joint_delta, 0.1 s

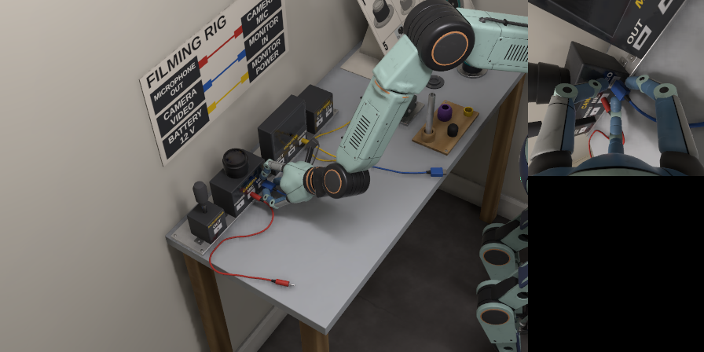R joints -30 54 94 71 -48 148, 624 188 46, 77 -33 -55, -51 21 -84, 28, tips 0 -21 145, 22 12 147, -17 10 145. Torso joints 280. Base. Camera 232 1287 1309, 24 -64 -73, -96 -25 -9

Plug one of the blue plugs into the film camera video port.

R497505500499497504501t500501500i494497497m501500500 B500500500
